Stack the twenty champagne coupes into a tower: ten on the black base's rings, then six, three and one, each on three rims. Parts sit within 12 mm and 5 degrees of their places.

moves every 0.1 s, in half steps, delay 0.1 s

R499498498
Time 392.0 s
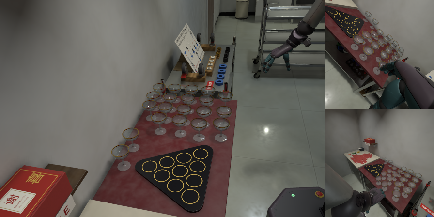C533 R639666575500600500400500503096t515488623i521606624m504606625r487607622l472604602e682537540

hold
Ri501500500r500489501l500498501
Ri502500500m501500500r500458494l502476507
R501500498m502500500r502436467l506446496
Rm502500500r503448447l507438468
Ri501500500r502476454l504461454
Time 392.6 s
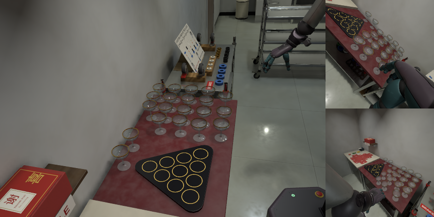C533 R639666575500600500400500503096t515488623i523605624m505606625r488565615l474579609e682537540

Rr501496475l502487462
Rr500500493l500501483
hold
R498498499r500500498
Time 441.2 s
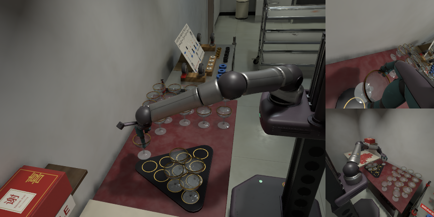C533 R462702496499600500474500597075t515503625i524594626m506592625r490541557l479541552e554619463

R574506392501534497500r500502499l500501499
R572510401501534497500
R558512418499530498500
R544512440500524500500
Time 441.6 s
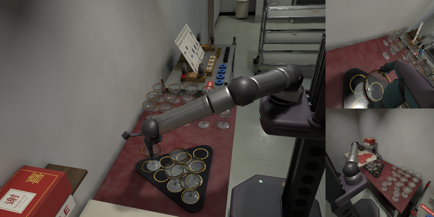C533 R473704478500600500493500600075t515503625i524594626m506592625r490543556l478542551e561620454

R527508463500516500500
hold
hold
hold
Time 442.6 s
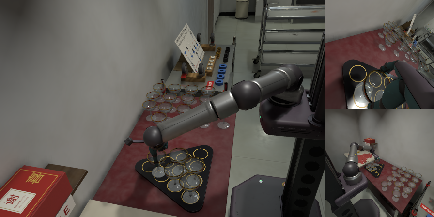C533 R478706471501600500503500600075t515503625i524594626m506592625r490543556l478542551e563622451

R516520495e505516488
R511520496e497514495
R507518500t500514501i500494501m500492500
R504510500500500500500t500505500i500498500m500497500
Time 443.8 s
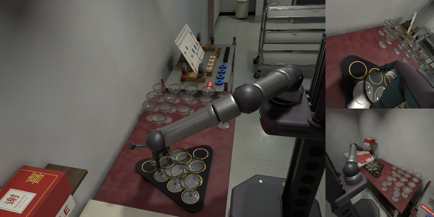C533 R480710470501600500503500600096t515490624i524604625m506605625r490541561l478540555e564625449

R502476503500498500500r500500502l500500502
R501450506500494500500i500501500
R503422512500488500500r500500502
R503408533500482500500r500500502l500500502
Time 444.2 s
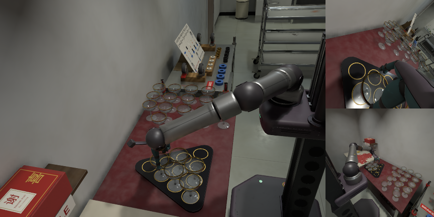C533 R480706471501600500501500600096t515490624i523604625m506604625r490541564l478540558e564623449

R502416563500476500500
R502440598500474500500r500499501
R501466625500472500500l501499501
R501488641500472500500t500505501i501500500m500499500
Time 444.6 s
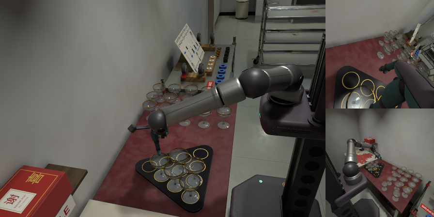C533 R480693481501600500488500599096t515490624i523603625m506604625r490540566l478540559e568611450

R502502647500470500500t500509502i500498500m500496500r500500499l500500499
R501510650501470502500t500504501i500501500m500499500r499500500l500500499
R501516650499470503500t500498500i500501500m500498500l500501500
R501520650499472503500r500500501l500500501
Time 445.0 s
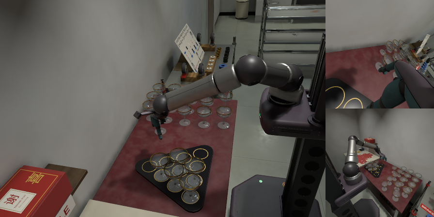C533 R480694505501600500471500596090t515496625i523600626m506602625r490540565l479539559e567602457

R503524649498472501500
R502526647501472502500
R502528647501470502500
R500530643501470502500
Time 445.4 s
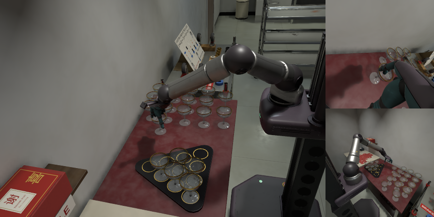C533 R479698529501600500456501590094t515492624i524602626m506602625r490540566l478539560e560598470

R501532638499470503500
R501530617499474503500
R502526587499480503500
R502518552501486502500
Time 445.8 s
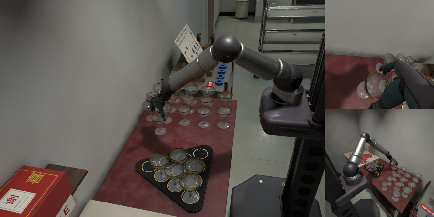C533 R479703549501600500443501582095t515492624i524602626m506602625r490540566l478539560e553595489

R502510524
hold
R502500503
hold
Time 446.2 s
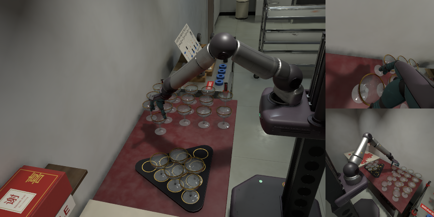C533 R479705555500600500438500579095t515492624i524602626m506602625r490540566l478539560e552595496

hold
R501514502
R501528502
R503540501
R503540501t500506500i500496500m500494500
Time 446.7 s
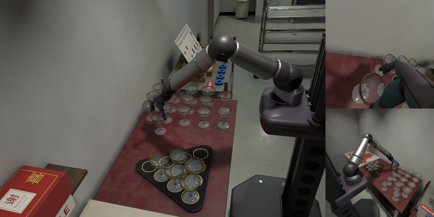C533 R479708556500600500438500579095t515492624i524602626m506602625r490540566l478539560e551597496

R503530501t500512500i500489500m500488500
R503518501i500489500m500488500
R503508501i500490500m500488500
R503504501t500503501i500501500m500499500
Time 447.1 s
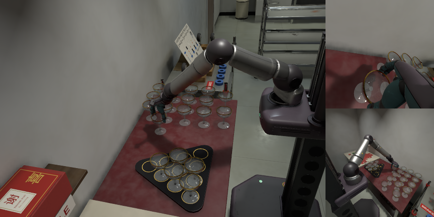C533 R479713556500600500438500579078t515500624i524593625m506592625r490540566l478539560e549600496

Rt500513502i499499501m500497500r500500497l501500498
Rt501522501i499496501m500494499
Ri499492501m500492499r500500497l501500497
Rt501519500i499490501m500489500r500500497l501500497
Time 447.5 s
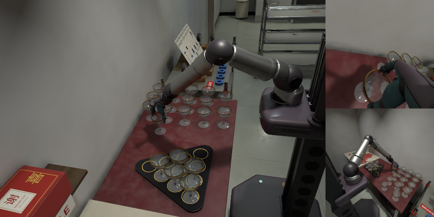C533 R479713556500600500438500579076t515503625i524595626m506593625r490540564l479539558e548601496

R502494499500498500500t500518500i499489501r500500497
R502484496500496500500r500500497l500500498
R504472479500490500500m500489499r500500497l500500498
R507456457498480501500
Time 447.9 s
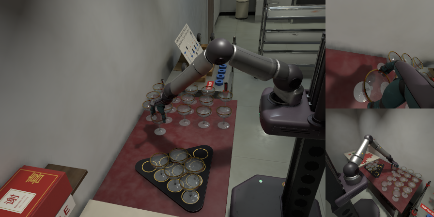C533 R479712555500600500437500578076t516503625i524594626m506593626r490540561l479539555e549600496

R511454427498470501500r500501497l500501498
R513456402500460500500
R514466385500456500500
R517474377500452500500r499501499l500501498
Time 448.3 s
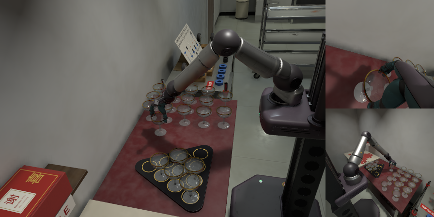C533 R480706543500600500425500566076t516503625i523594626m506593625r491541558l479540553e554592494

R517482374500452500500
R517488374499452498500
R516492373497452499500r500501499l500501499
R516496373498452501500
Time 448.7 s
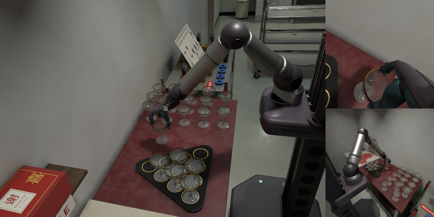C533 R483703522500600501410500543076t516503625i523594626m506593625r490541557l478541551e561584491

R517502377498450501500
R515506387500450500500
R513508407500456500500
R510510434500464500500
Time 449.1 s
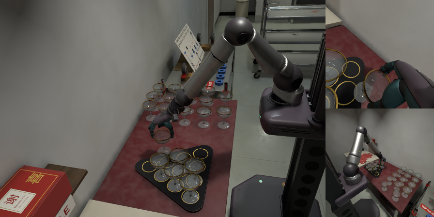C533 R485704502500600500401500516076t516503625i523594626m506593625r490542556l478542551e564581491

R506508459498476501500
hold
hold
hold
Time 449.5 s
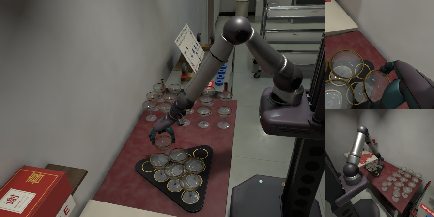C533 R486705495500600500400500503076t516503625i523594626m506593625r490542556l478542551e564581494

hold
R506504494
R508510491501500502500
R509518488
R508522491503500501500
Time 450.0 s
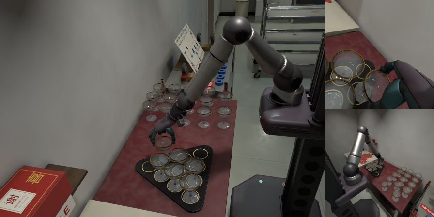C533 R486706494500600500400500503076t516503625i523594626m506593625r490542556l478542551e563581494

R507520492
R505518497t499514500i500493500m500492499r500501500
Rt500505500i500498500m500497500
R503502501t500499500i500501500m500501500r500499500
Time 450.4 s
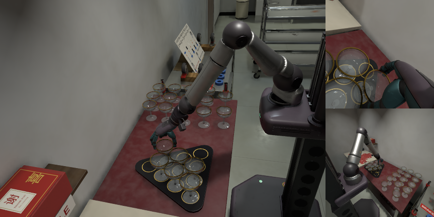C533 R487710493500600501400500503076t515502625i524594626m506592625r490542556l478542551e562584489

Rt500497500i500504500m500503500r500499500
Rt500496500i500505500m500505500
Rt500490499i500510499m500512500r500499504l500498504
Rt500491499i500506500m500509500l500499503
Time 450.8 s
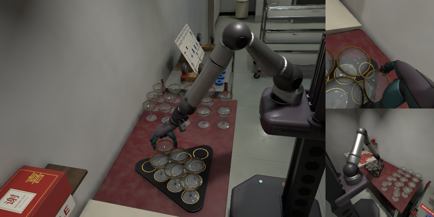C533 R487710493500600501400500503085t515498625i524599626m506597625r490542556l478542551e562584489

Rr500499508l501498506
hold
R501492502l500500503
R501482502500504500500r500500502l500500502
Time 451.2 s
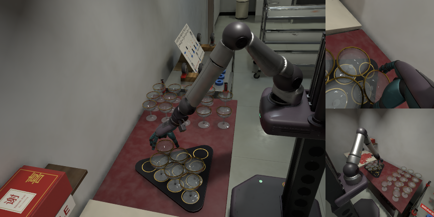C533 R487710493500600501400500503096t515490624i524603625m506604625r490540564l479540557e562584489

R505462504500510500500l500500502
R506440506501520502500r500500501l501499502
R515426517501528502500
R527424531498538501500
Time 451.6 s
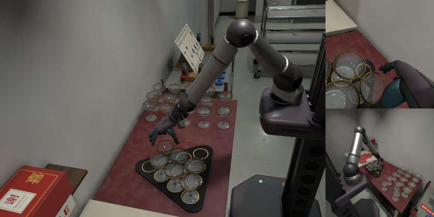C533 R487704493499600501400499510096t515489624i524603625m506604625r490540566l479539559e565581487

R543438554498544501500
R559456574498546501500
R570476589500548500500t500502501i500498501m500497500
R575490598500548500500
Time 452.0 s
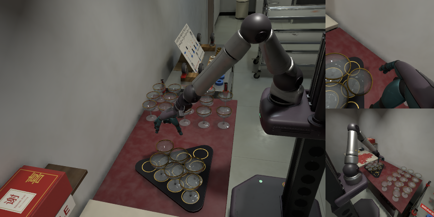C533 R494694502499600501406499533096t515490624i524603625m506604625r490540566l479539559e575576480

R579500600500548500500
R580506602500548500500
R580510602500546500500t500501500
R579514600500546500500
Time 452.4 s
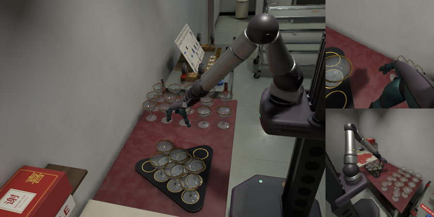C533 R506694518499600500418499558095t515491624i524601626m506602625r490540566l479539559e580575476

R579516600500548500500
R579518600500548500500
R579520600499548498500
R579520600499548498500
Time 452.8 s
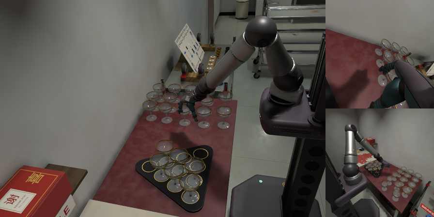C533 R517697532499600500434499575094t515492624i524601626m506602625r490540566l479539559e578577474

R579522600499546498500
R579524600500546500500
R576524595500546500500
R572524588502548499500
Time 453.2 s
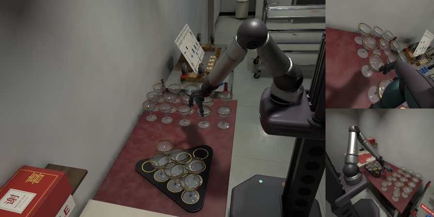C533 R531701551499600500459500591094t515492624i524601626m506602625r490540566l479539559e572580478

R558522573502544499500
R542518552500536500500
R525514532500524500500
hold
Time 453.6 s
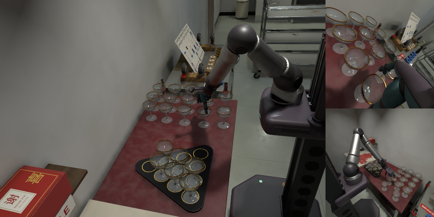C533 R540705562500600500482500598094t515492624i524601626m506602625r490540566l479539559e565585481

hold
R504500502
hold
hold
R501514502
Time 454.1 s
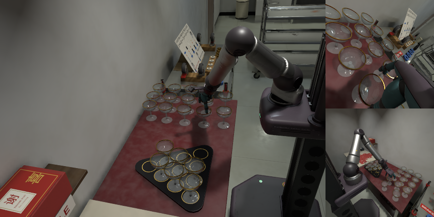C533 R541705563500600500485500599094t515492624i524601626m506602625r490540566l479539559e563586482

R501528502
R501538502
R503540501t500507500i500497500m500494500
R503530501t500513500i500490500m500488500
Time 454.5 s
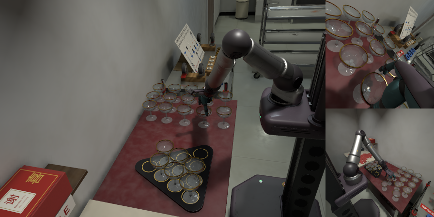C533 R541710563500600500485500599094t515492624i524601626m506601625r490540566l479539559e561589482

R503520501t500513500m500488500
R501510502i500491499m500488500
Rt500505501i500502500m500499500
Rt500513501i499499501m500496500r500500498l500500498
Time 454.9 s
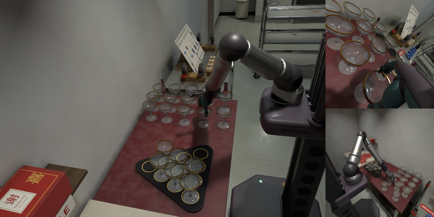C533 R541713563500600500485500599077t515501624i524593625m506592625r490540566l479539559e558591484

Rt501522501i499495502m500493500r500500497
Rt501521500i499492501m500490499l501500497
Rt501521499i499490501m500488499r500500497
R503494501r500500497l501501498
R503482498l500500498
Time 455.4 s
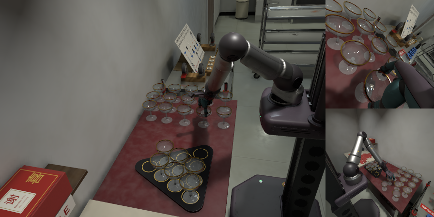C533 R541713563500600500485500599075t515504625i524594626m506593625r490540563l479539557e558592484

R496468481500496500500r500500497l500500498
R486460455500494500500
R475462422500490500500t500520499r500501497l500501498
R467470395500486500500
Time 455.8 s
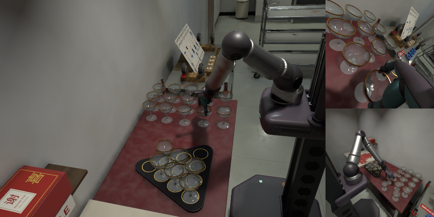C533 R540709561500600500484500599075t515504624i524594626m506593625r490540560l479539554e561589480

R464478375500484500500
R464484366500484500500i500491501r499501498l500501498
R466488362500484500500e587516399
R470492360498484501500e588516409
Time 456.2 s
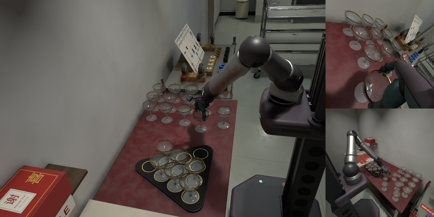C533 R534705542500600500476500597075t515504624i524594626m506593625r490541557l479541552e573590462

R473494358498482501500e590518420
R476494359498482501500r500502499l500501500e590522424
R479496357500482500500e591524433
R484496357500484500500
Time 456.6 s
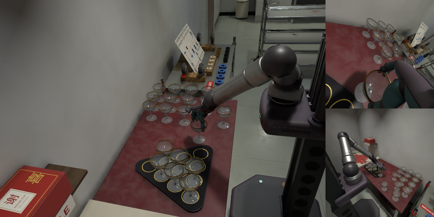C533 R529704518500600500467500594075t515504624i524594626m506593625r490542556l478541551e588593447

R489498361500484500500
R492500366500484500500
R494502386498484501500
R496504414498488501500
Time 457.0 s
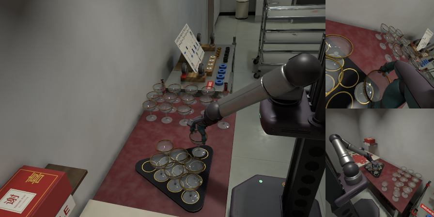C533 R527704495500600500458500591075t515504624i524594626m506593625r490543556l478542551e602597438

R499504447498492501500
R501502474
R501500490
R502498499499498498500
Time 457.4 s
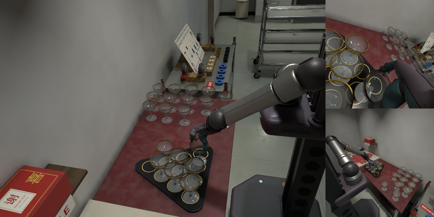C533 R526705483500600500453500588075t515504624i524594626m506593625r490543556l478542551e608599436

hold
hold
hold
R498504497
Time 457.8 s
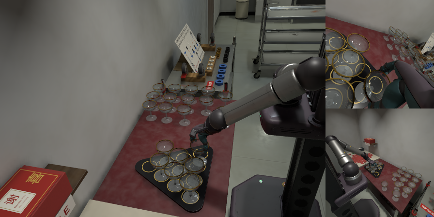C533 R526705483500600500452500588075t515504624i524594626m506593625r490543556l478542551e607599436

R493510492
R491518489
R491524489502500499500
R496522493
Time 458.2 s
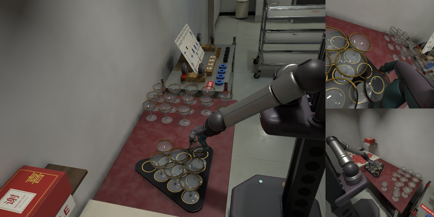C533 R525707482500600500452500588075t515504624i524594626m506593625r490543556l478542551e606600435

R498518497t500515500i499494501m501491500
Rt500505500i500498500m500497500
Rt500499500i500501500m500501500
R501498502t500497500i500503500m500503500
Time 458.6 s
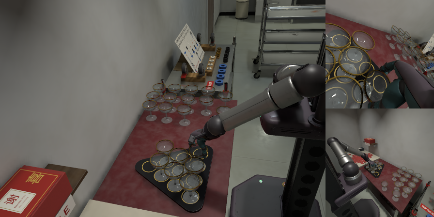C533 R524710481501600501452500588076t515503624i524595626m506593625r490543556l478542551e605603434

Rt500496500i500505500m500505500
Rt500488499i499506499m500512500r500498504l501498503
Rt500488499i499507499m500509500l500499503
Rt500492499i500504499m500505500r500498507l500499504
Rt500498500i500502500r500500504l500499502
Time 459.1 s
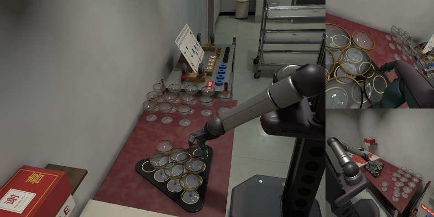C533 R524710481501600501452500588096t515491624i524602625m506604625r490541558l478541553e605603434

R501492502r500500503l501498504
R501480502500502500500r500500502l501499504
R502460503500506500500r500500502
R507440508500510500500r500500502l500500502
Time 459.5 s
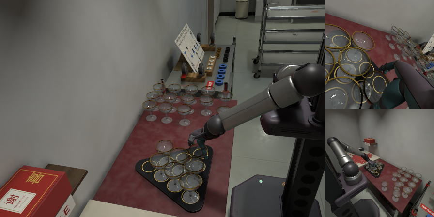C533 R524709481501600501452500588096t515489623i524604625m506605625r490541563l479539557e605603434

R515436521501514502500r500500502
R528448544501518502500
R542468573500522500500r500499501
R556484597500524500500
